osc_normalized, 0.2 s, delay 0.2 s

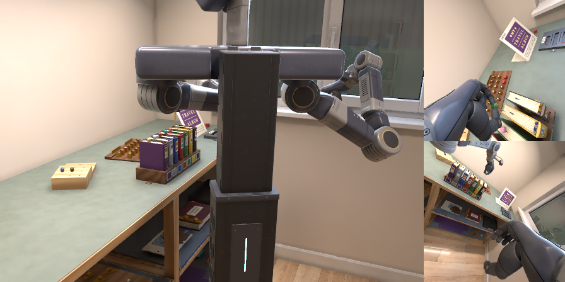R 323 -416 290, 14 0 -99, 78 62 11, 50, tips 15 14 124, 21 79 125, 4 79 125, -13 80 122, -27 82 109. L 644 139 229, 3 2 -100, -92 -40 -3, 2, tips 18 -34 106, 18 -58 108, 6 -45 63, -10 -42 56, -22 -42 51. Base. Camera -1059 224 590, 95 -14 -28, -14 -99 2

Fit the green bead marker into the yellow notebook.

[0.000, 0.002, 0.001, 0.000, 0.000, 0.000, -0.04, 0.000, 0.000, 0.000, 0.000, 0.000, 0.000, 0.000, 0.000, 0.000, 0.000, 0.000, 0.000, 0.000, 0.000, 0.000, 0.002, -0.001, -0.005, 0.000, 0.000, 0.000, 1.00, 0.000, 0.000, 0.000, 0.000, 0.000, 0.000, 0.000, 0.000, 0.000, 0.000, 0.000, 0.000, 0.000, 0.000, 0.000, 0.000, 0.000, 0.000]
